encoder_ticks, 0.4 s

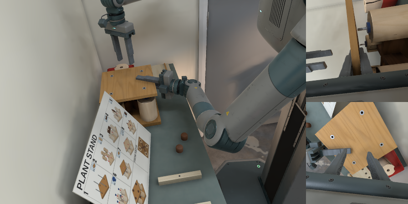R joints 72 39 -73 99 77 -97 4, 623 -226 296, 0 0 -100, 80 -60 0, 60. L joints 30 0 -87 80 -65 -58 9, 578 -228 181, 91 -42 0, 0 0 -100, 15. Torso joints 911. Base. Camera 434 669 768, 8 -77 -63, -99 -1 -12
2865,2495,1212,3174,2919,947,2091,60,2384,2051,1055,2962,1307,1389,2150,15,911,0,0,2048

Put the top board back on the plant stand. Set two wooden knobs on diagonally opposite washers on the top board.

2865,2495,1212,3175,2919,947,2091,60,2377,2044,1047,2921,1271,1393,2190,0,911,0,0,2048
